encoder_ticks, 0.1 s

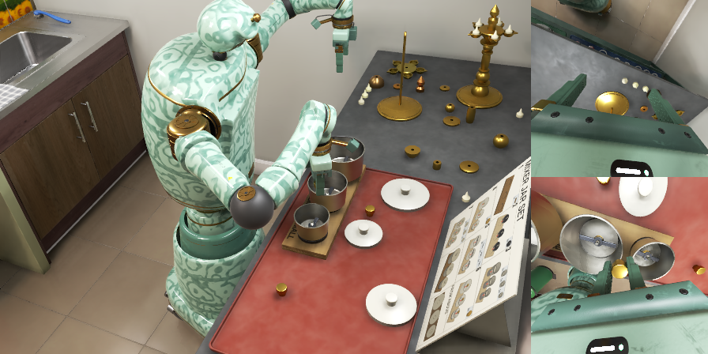R joints 102 50 -79 127 140 -124 -80, 410 -193 131, -1 -1 -100, 35 -94 1, 26. L joints 108 83 -73 123 155 -138 95, 385 384 187, 0 0 -100, 0 100 0, 110. Torso joints 231. Base. Camera 628 -1250 1061, -25 73 -63, 96 25 -9
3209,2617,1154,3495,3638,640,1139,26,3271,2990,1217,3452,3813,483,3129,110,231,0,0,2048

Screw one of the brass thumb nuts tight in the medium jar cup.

3196,2529,1157,3456,3618,635,1097,1,3272,2991,1218,3453,3813,484,3129,110,231,0,0,2048
